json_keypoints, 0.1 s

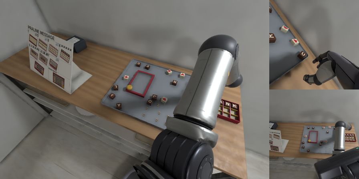R 148 -704 864, 16 -7 -99, 53 -84 14, 28, tips 13 12 104, 12 67 105, 5 36 62, -8 34 55. Base. Head -46 52. Camera 102 -57 1425, 43 -44 -78, -72 -70 0
{"arm": {"points": [129.3, -695.8, 982.6, 135.6, -683.9, 861.0, 160.6, -723.7, 867.7], "thumb": [12.5, 11.7, 104.4], "index": [12.4, 67.4, 105.2], "middle": [5.1, 36.3, 62.1], "ring": [-8.1, 34.1, 55.1]}, "base": [0.0, 0.0, 0.000], "head": [-0.801, 0.900]}

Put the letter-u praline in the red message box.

{"arm": {"points": [186.4, -714.8, 983.8, 180.8, -700.4, 862.4, 208.5, -738.5, 865.8], "thumb": [12.6, 11.7, 104.5], "index": [12.4, 67.1, 104.9], "middle": [5.1, 36.3, 62.2], "ring": [-8.1, 34.1, 55.2]}}
